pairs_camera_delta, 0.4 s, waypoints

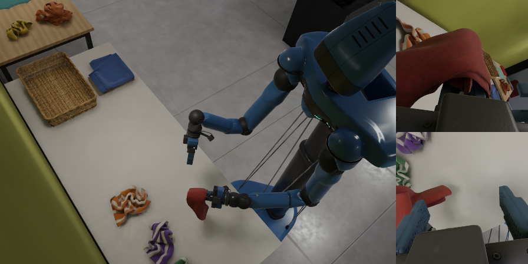R -41 123 1673, -15 86 49, -1 -49 87, 94. L -2 300 1597, -99 -13 9, 11 -97 -20, 9. Base. Camera 2554, 8 -55 -83

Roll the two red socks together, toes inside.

R: position x=+0 y=+0 z=+0 | L: position x=+0 y=+1 z=+2 rotation rx=-12.2 ry=+1.3 rz=+1.3 grip=-9 | base forward=+0 left=+0 turn_left=+0.0
